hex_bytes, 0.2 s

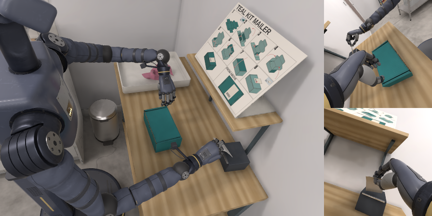R 317 759 511, 66 47 59, 52 -85 9, 0, tips 15 40 123, 23 51 125, 6 54 125, -10 40 57, -21 40 52. L 66 754 758, -2 100 -3, -32 2 95, 34, tips 15 -22 124, 21 -71 126, 4 -71 126, -12 -72 121, -27 -74 109. Base. Camera 920, 6 73 68, 100 -9 0

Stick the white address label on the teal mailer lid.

9EC77F7238178257EAFFF8008008008008008008008008008008008007FA80D7F4800800800800800800A4F800800800800800800800800800800800800800800800800800800
